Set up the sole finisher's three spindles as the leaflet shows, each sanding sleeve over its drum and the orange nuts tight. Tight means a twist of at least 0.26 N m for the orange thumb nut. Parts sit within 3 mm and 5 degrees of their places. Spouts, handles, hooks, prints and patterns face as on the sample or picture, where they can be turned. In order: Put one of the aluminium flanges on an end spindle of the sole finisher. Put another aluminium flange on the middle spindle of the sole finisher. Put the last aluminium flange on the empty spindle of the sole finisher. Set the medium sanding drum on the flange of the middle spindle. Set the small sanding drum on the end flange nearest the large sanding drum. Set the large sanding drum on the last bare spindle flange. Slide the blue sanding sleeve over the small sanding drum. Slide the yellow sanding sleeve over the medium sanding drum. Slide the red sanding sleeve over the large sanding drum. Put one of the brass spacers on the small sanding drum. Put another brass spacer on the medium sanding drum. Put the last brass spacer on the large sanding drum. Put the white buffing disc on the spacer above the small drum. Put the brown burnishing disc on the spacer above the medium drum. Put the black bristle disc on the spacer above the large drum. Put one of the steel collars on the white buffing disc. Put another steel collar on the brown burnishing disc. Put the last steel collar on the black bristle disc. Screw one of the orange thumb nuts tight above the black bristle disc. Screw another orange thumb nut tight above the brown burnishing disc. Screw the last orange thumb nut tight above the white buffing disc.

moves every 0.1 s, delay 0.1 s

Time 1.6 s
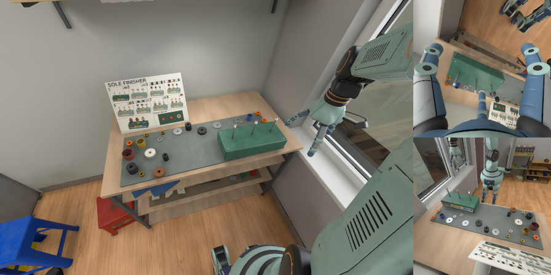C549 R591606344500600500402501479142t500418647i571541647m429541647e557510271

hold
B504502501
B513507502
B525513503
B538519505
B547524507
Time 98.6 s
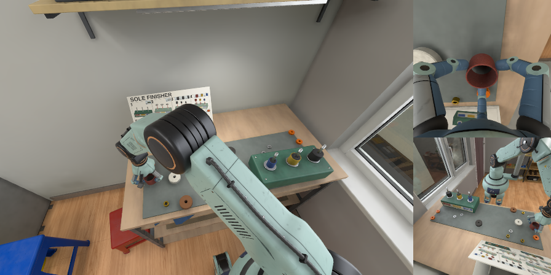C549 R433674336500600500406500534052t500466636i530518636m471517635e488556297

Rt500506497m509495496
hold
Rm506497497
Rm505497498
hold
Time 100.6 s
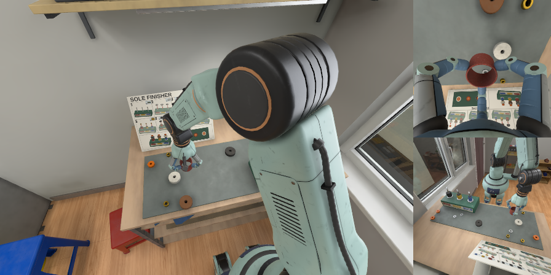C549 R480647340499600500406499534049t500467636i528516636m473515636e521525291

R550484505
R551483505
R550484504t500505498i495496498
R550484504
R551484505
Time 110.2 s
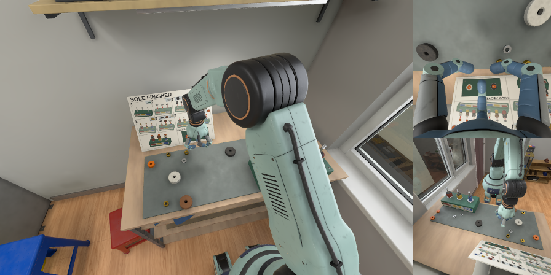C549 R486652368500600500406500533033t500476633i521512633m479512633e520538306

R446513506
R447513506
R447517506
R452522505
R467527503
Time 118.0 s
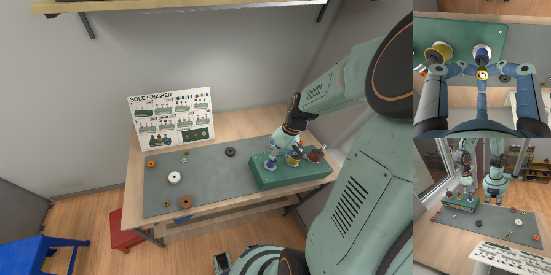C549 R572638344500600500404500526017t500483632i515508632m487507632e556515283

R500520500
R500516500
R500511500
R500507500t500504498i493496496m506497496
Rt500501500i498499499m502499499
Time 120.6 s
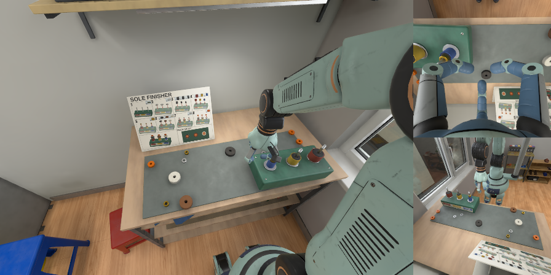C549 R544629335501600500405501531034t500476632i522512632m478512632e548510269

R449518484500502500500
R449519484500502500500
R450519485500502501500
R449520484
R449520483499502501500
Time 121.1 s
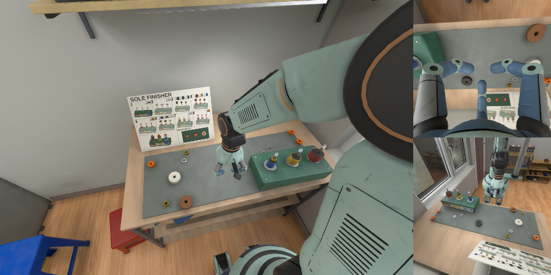C549 R517639327501600501406501534034t500476632i522512632m478512632e542511273

R449519484
R448519484500502501500
R449519484500502501500
R449520484500502501500
R449520485500502501500
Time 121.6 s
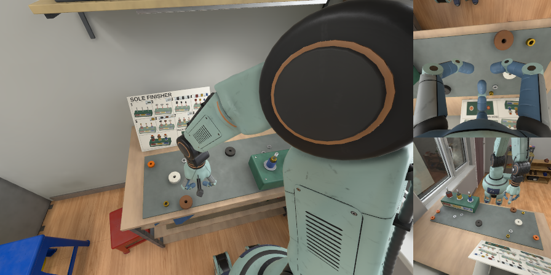C549 R489649318501600500407501537034t500476632i522512632m478512632e528517279

R449519485500502501500
R449520484500502501500
R450523484
R454527486500502501500
R468531491
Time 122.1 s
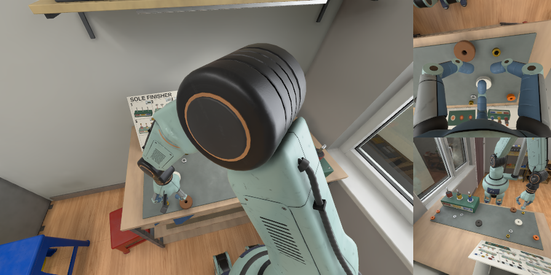C549 R462660309501600500409501541034t500476632i522512632m478512632e509526283

R484533496500502501500
R495528498
R499520500
R500510500
R500503500
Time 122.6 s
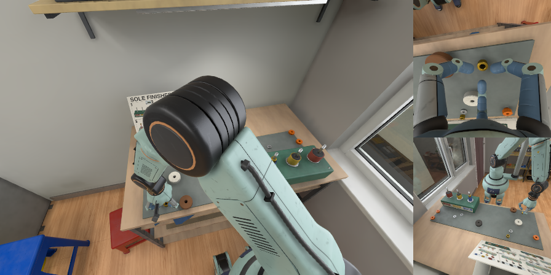C549 R456674307501600500410501543034t500476632i522512632m478512632e497537286

hold
hold
hold
R500507501
R499515502499500501500t500501500
R499516501t500504499i497499499m503499499
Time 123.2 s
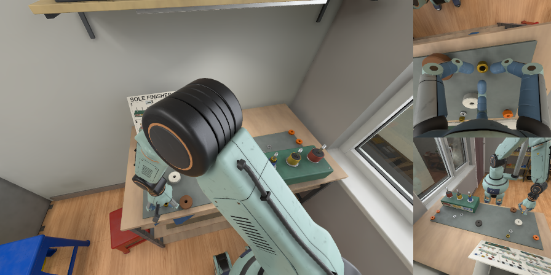C549 R456676307500600500410500543034t500476632i522512632m478512632e496538287

R499513500t500502500i498499500m503499500
R500507500t500502499i497499499m503498499
Rt500504498i495497497m505497497
Rt500500501i499499500m501499500
Rt500502500i497498499m503498499
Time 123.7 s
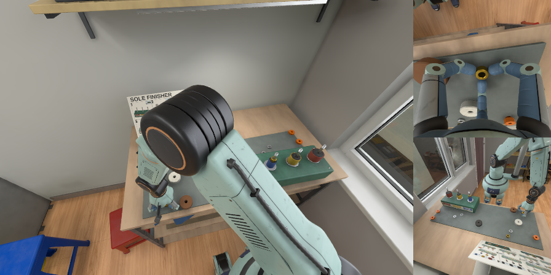C549 R455680308499600499410500543024t500480631i517510630m483510630e494542289

Rt500502502i498499503m502499503
Rt500504501i498499502m502499502
Ri497499502m503499502
Rt500499500i498499500m504498500
Rt500500499i498499498m502499498
Rt500503497i495497496m505497496
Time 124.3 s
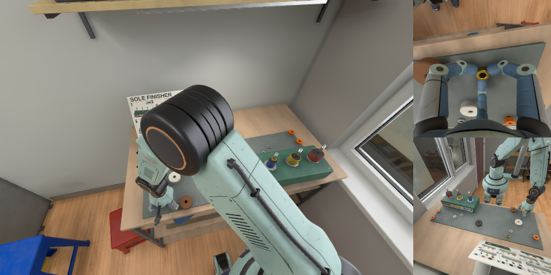C549 R455680307499600499410500543020t500482633i515509633m485509633e494542289

Rt500507496i492495494m507496494
Ri491495495m508495495
hold
hold
R500491500m508496495
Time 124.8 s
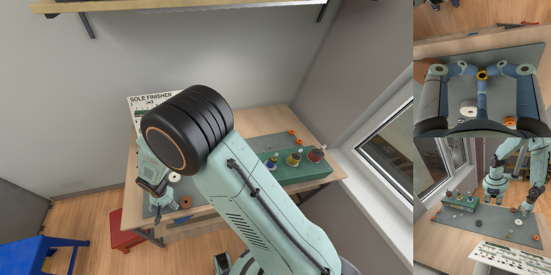C549 R455680307499600499410500543017t500483631i514508632m486508632e494542289

R501481500
R509473502500499500500
R518470505
R531472509500499500500
R540476512500498499500
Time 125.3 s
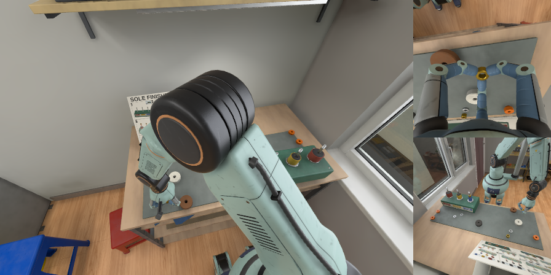C549 R459670308499600500409500542017t500483632i514508632m486508632e501534287

R546480513
R548482514500499499500
R549483514500499500500
R548484514500498500500
R548484514
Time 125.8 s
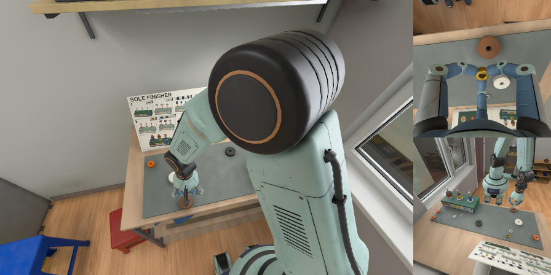C549 R483659316499600500408499539017t500483632i514508632m486508632e519523285

R548484514500498499500
R548483514
R548483513500499499500
R548483514501498499500
R547484514
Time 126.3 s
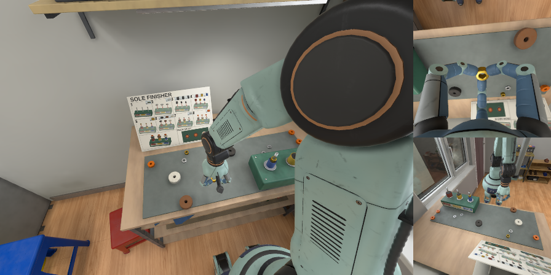C549 R510650323499600499407499537017t500483632i514508632m486508632e535516281

R548484514500499499500
R548484514500499499500
R547484515500498499500
R547483515
R548483515500499499500
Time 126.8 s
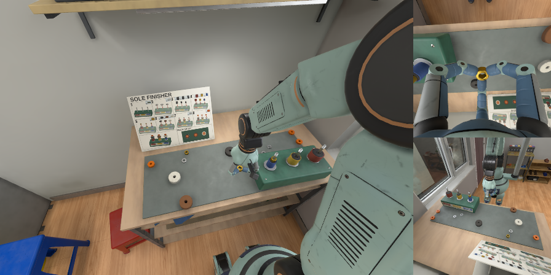C549 R535641331499600500406499534017t500483632i514508632m486508632e545512275

R549483515500498499500
R549484515
R548484515500499499500
R549484515500499499500
R549483515500498499500
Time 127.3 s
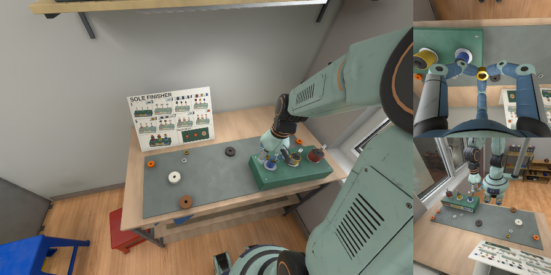C549 R562632338499600500405499531017t500483632i514508632m486508632e552511274

R548484515
R548484515500499499500
R549486515500498499500t500505498i493495495
R547490514
R535504510501499499500
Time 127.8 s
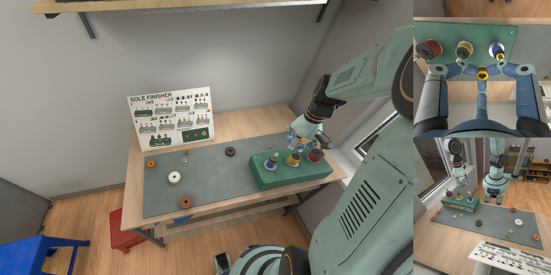C549 R588623346499600499404500528017t500483632i514508632m486508632e559514279

R522517506501499499500
R509520503500499499500
R502515501
R499509500
R499506500
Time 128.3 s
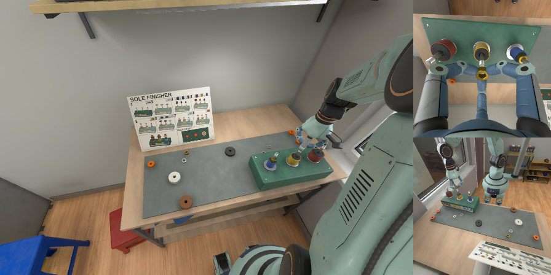C549 R599629349500600500404500527017t500483632i515508632m486508632e565517286

hold
hold
hold
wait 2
R501502500
R502505500
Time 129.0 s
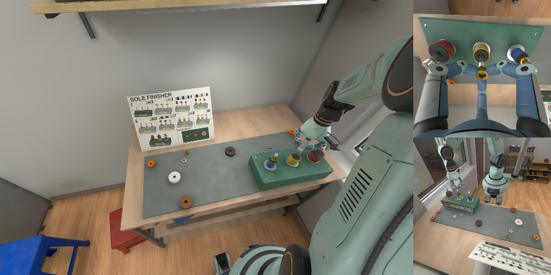C549 R599631349500600500404500527017t500483632i515508632m486508632e565518287

R501508500
R500509500
R500510500
R500512499
R500517499
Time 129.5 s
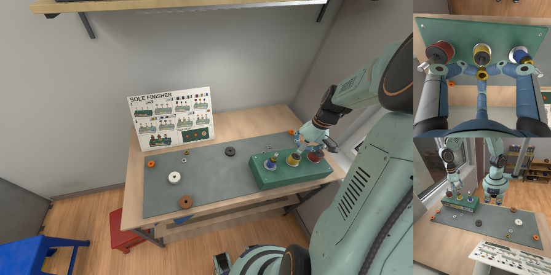C549 R599635349500600500404500527017t500483632i515508632m486508632e566519289

R500520500
R500520500
R500517500
R500511500
R500507500t500504498i494496496m506496496
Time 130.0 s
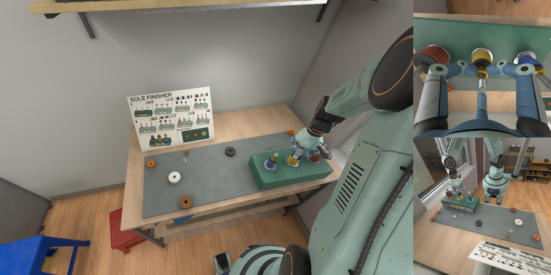C549 R599645349500600500404500527017t500483632i515508632m486508632e568523293

Rt500501499i498499499m502499499
R500501500t500499500i501500500m499501500
Rt500497500i503502500m497502500
Rt500495500i504502500m496503500
Rt500493501i506504500m493504500
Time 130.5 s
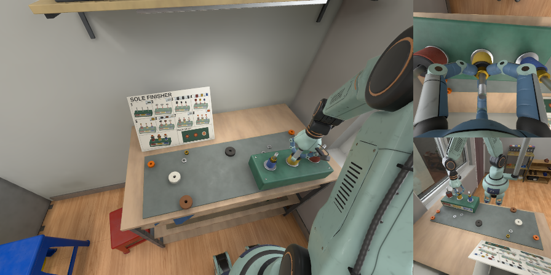C549 R599647349500600500404500527021t500482632i516509632m485509632e569523295

Rt500495500m495503500
Ri503502500
hold
hold
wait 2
R500491500
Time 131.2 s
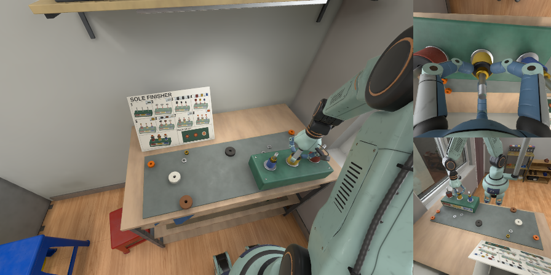C549 R599647349500600500404500527034t500475632i521512632m479512632e569523295

R500480500
R500469500
R498461500
R491457502
R481459504500501501500
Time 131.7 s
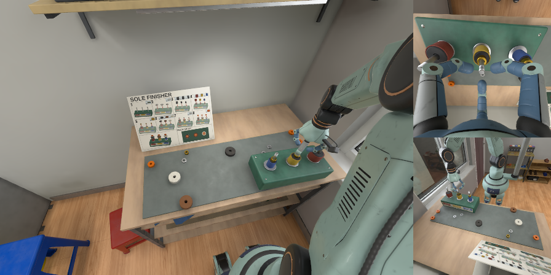C549 R598632349501600500404500527034t500475632i522512632m479512632e566519288

R466476508
R454497510500502500500
R449511511
R450515511500501500500
R450517511499501501500
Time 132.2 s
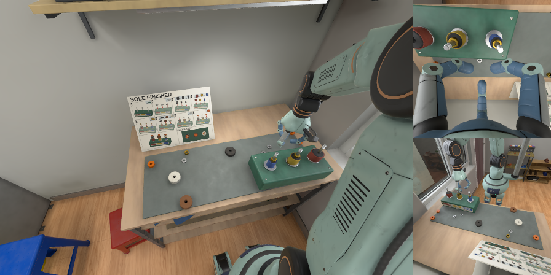C549 R577626354501600500404501529034t500475632i521512632m479512632e558515283

R449517511500502501500
R449517511
R449517510500501501500
R449517511500501501500
R450517511500502501500
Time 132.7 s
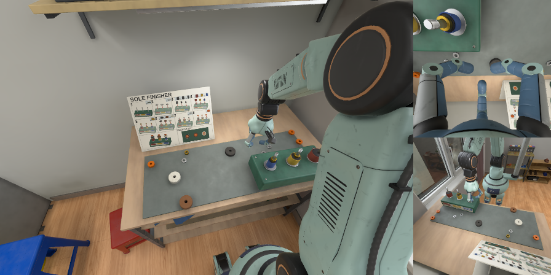C549 R549635359501600500405501532034t500475632i521512632m479512632e550519290

R450517511
R450517511
R450516511501501500500
R450517511500502500500
R449517510500502501500
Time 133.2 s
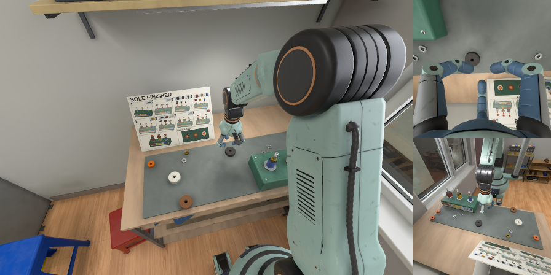C549 R522644365501600500406501534034t500475632i522512632m479512632e539526299

R450517511
R450517511501501501500
R450517511
R448517511500502501500
R449518511
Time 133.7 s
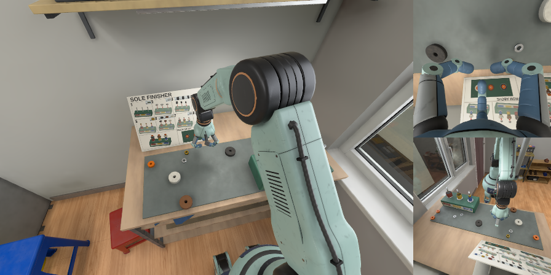C549 R494654371500600500407500536034t500475632i522512632m479512632e525537308

R452521511
R457525509501501500500
R469530506501502500500
R485531503
R496525502
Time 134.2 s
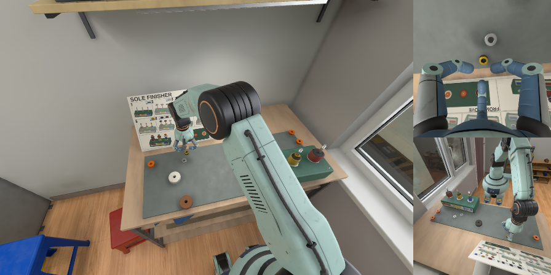C549 R473667375501600500408501539034t500475632i522512632m479512632e511554314

R500518501
R501510500
hold
R500500500
hold
hold
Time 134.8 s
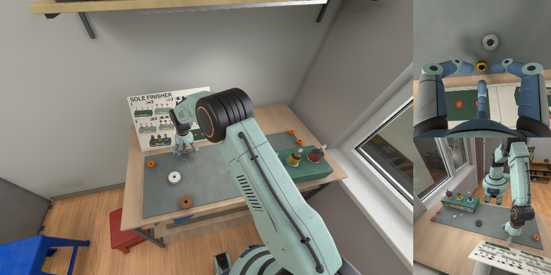C549 R472674375500600500408500539034t500475632i522512632m479512632e509559316

R500507501500502500500
R500514501500503501500
R500516501t500503500i497499499m503498499
R500512500500501500500i498499500m502499500
R500508500t500503499i497498499m503498499
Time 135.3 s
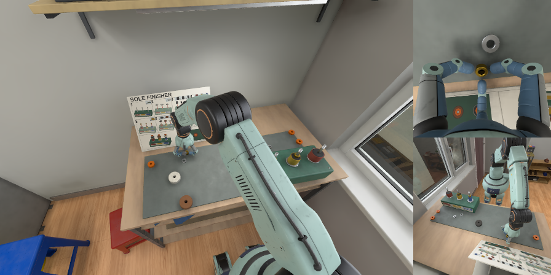C549 R472679376499600500409500542032t500476632i521512632m479512632e509562318

Rt500499501i501500501m499500501
Rt500502499i497498499m503498499
Rt500503501i497498501m503498501
Rt500504500
Rt500504501i496498501m503498501
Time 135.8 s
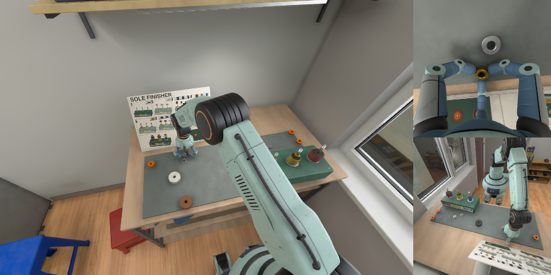C549 R472680376500600500409500542024t500480632i517510632m483510632e509563318

Rt500504500i496498500m504498500
Ri495498500m505498500
Rt500500499i499499499m501500499
Rt500502498i496497497m504498497
Rt500505496i492495494m507496494
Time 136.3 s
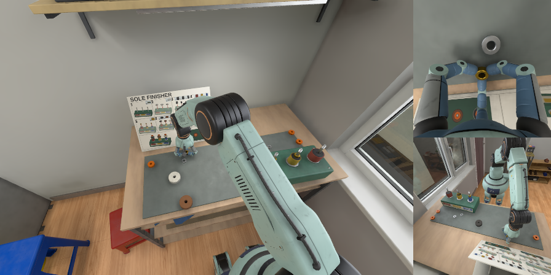C549 R472680376500600500409500542019t500482633i515509633m485509633e509563318

Rt500506496i491495493m509495494
hold
Ri492496495
hold
hold
R500491500
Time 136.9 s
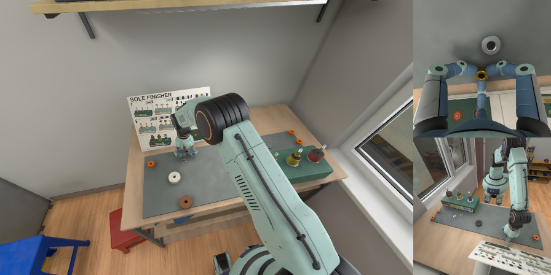C549 R472680376500600500409500542017t500483632i514508632m486508632e509563318

R502481499
R510472498
R520469497
R533472496
R543477494
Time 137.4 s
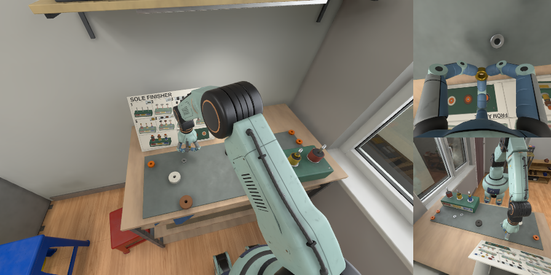C549 R478668375499600500409499542017t500483632i514508632m486508632e513554315

R549482493
R550484492
R551484492
R551484492499499499500
R552485493
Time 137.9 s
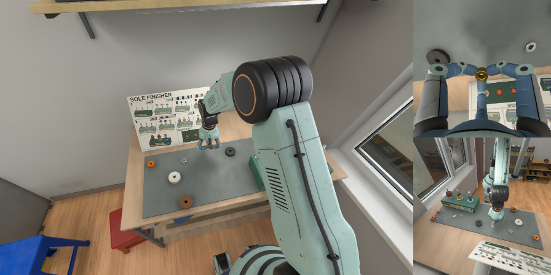C549 R505658371499600500409499542017t500483632i514508632m486508632e527539310

R551485493
R550485493
R549485493
R550485493
R550485492
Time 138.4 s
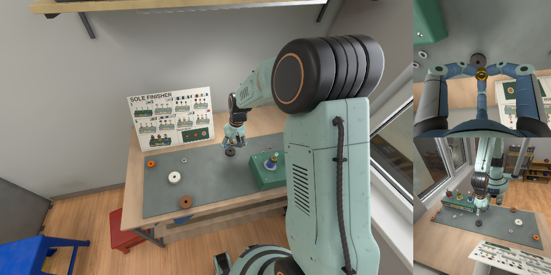C549 R532650367500600500409500541017t500483632i514508632m486508632e541530304

R551484492500499500500
R550484493
R550485493500500499500
R551485493
R551485493
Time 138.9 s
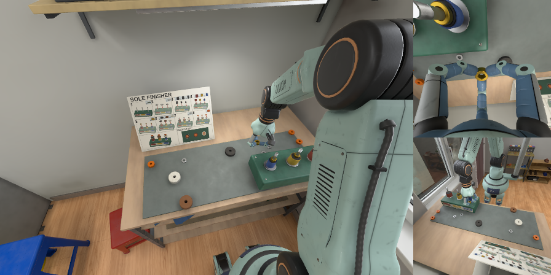C549 R560642363499600500409499541017t500483632i514508632m486508632e552524298

R550485493m508494495
R551484493
R550485493
R550486493
R550485493500499500500i494497496m507496495
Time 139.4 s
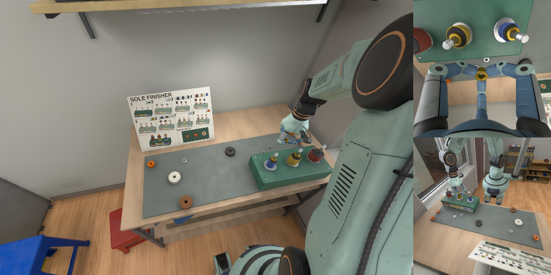C549 R588634359500600500409500541017t500483632i514508632m485507632e562521293

R550485493i493496496m508495495
R551485493t500504498i494497497m507496496
R550486493i495497497m506496496
R550488493t500503498m506497496
R541497494500500499500i495497497
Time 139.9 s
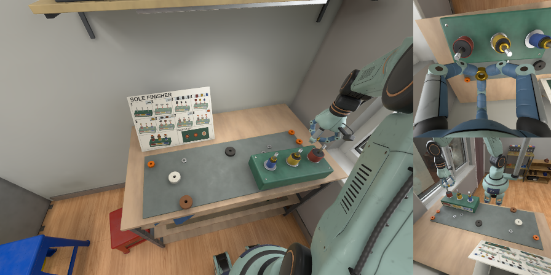C549 R615626356499600500408499540017t500483632i514508632m485507632e572522292

R529507496t500504498i494497497m507496496
R514513498
R504513500
R500510500t500504498i495497497m505497496
R499505500
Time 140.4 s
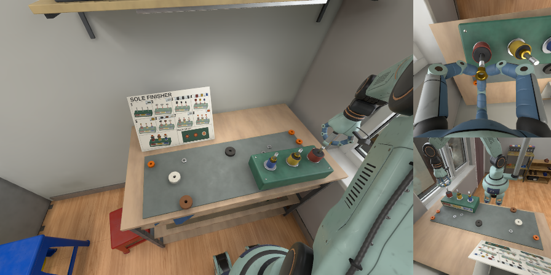C549 R626630354500600500408500540018t500482632i514508632m485507632e579526294

R499502500
hold
hold
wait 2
R500503499
R500506499
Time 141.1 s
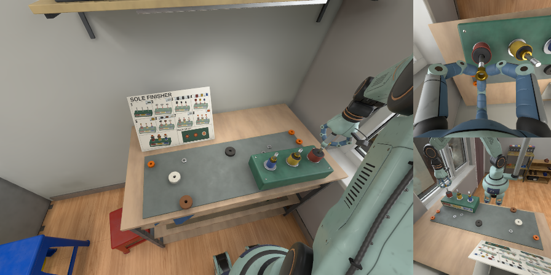C549 R626631354500600500408500540018t500482632i514508632m485507631e579526294

R500508499
R500509500
R500511500
R500513500
R500516500
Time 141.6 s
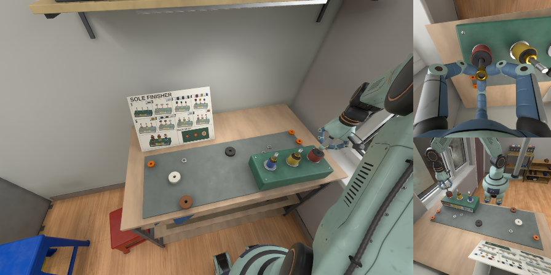C549 R626636354500600500408500540018t500482632i514508632m485507631e580527295

R500520500
R500519500
R500516500
R500511500
R499508500t500503499i496498498m504498498
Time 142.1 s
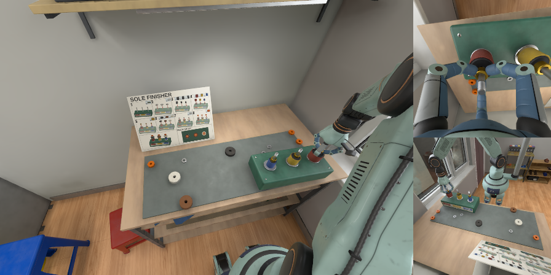C549 R626645354500600500408500540018t500483632i514508632m485507631e582531299

Rt500501499i499499499m501499499
Rt500499500i501501500m499500500
Rt500497500i503502500m497502500
Rt500495500i505503500m496503500
Rt500493500i507504500m494504500
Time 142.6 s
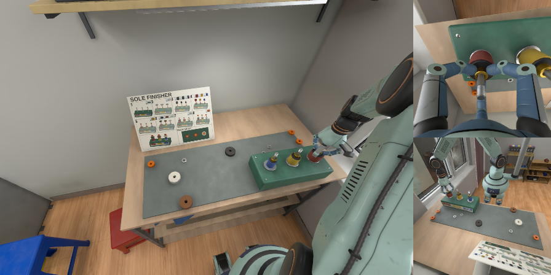C549 R626647354500600500408500540022t500480632i516509632m483508632e583532300

Rt500495500i505503500m496503500
Rt500498501m498502501
hold
hold
R501491500
R500480500
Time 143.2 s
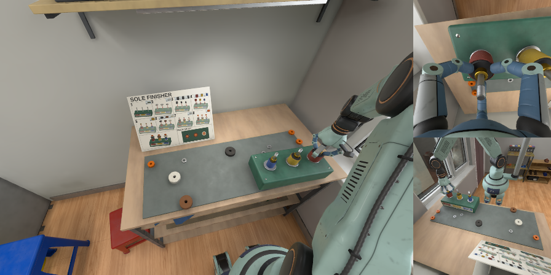C549 R626647354500600500408500540033t500475633i522512632m479512633e583532299

R500469500
R499461500t500495500i504503501m495503500
R493455500t500490504i515509511m485509511
R483454499t500486510i514508511
R468465497t500488510i511506509
